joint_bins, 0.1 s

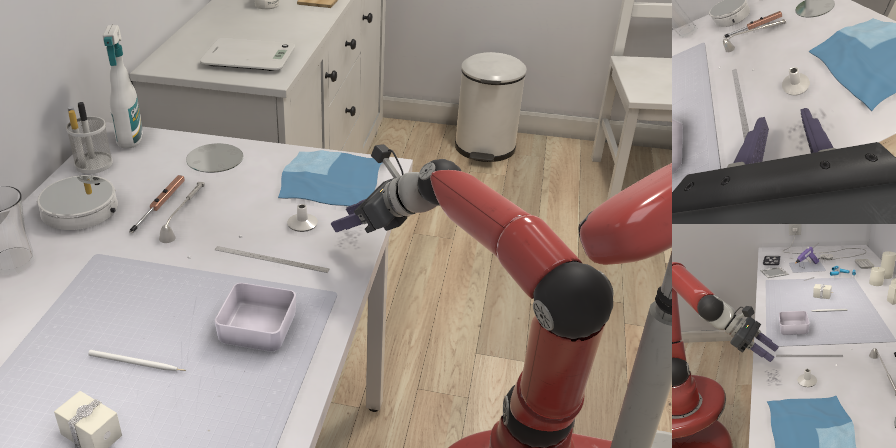R joints 79 -25 30 121 58 44 120, 443 -192 70, 78 -22 -59, -27 -96 0, 45. Torso joints 174. Camera 147 997 909, 21 -79 -57, -97 -25 -1

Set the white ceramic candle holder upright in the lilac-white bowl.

129 132 131 125 126 125 130 104 128
